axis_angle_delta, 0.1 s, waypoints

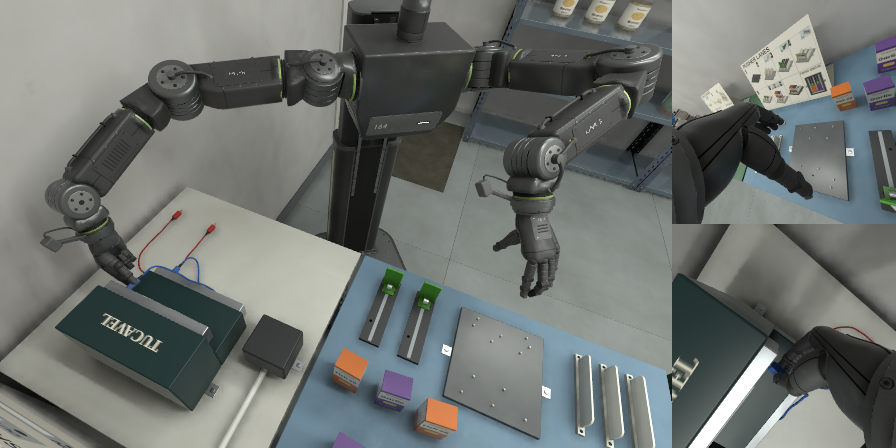R 354 -674 133, 59 56 -58, -35 -47 -81, 6, tips 11 31 103, 14 50 104, 4 49 104, -9 36 47, -18 35 43. L 567 42 284, 0 0 -100, -100 0 0, 81, tips 13 10 103, 18 -89 104, 3 -90 105, -11 -90 102, -24 -88 86. Base. Camera 821 -383 800, -62 20 -76, 24 97 6

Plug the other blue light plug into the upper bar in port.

right position: 0.7 -0.2 -0.1; rotation: 0.47 0.59 -0.66 0.3; gripper: 0.0; thumb: 0.8 3.4 -2.0; index: 0.3 -1.9 -0.8; middle: 0.0 -1.7 -1.0; ring: 0.0 0.0 0.0; little: 0.1 -0.1 0.1
left position: 0.0 0.0 -0.1
